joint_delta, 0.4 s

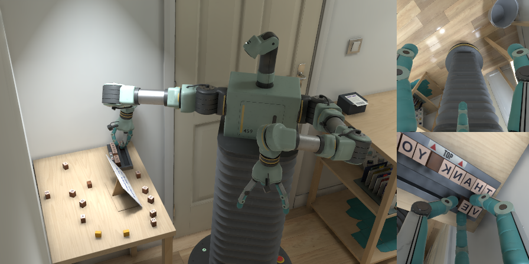R joints 97 84 117 100 84 76 123, -146 -634 40, 12 -16 -98, -90 -44 -4, 24, tips 0 -18 147, 18 10 148, -19 8 148. L joints 103 14 -81 88 -123 128 -30, 486 21 358, 0 0 -100, 50 -87 0, 142, tips 0 82 147, 71 -41 147, -71 -41 147. Torso joints 417. Base. Camera 1628 -70 1361, -82 -9 -56, -13 99 4

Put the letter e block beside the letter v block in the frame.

R500500499502500504497506t500500500i500500500m495509498 B500500500
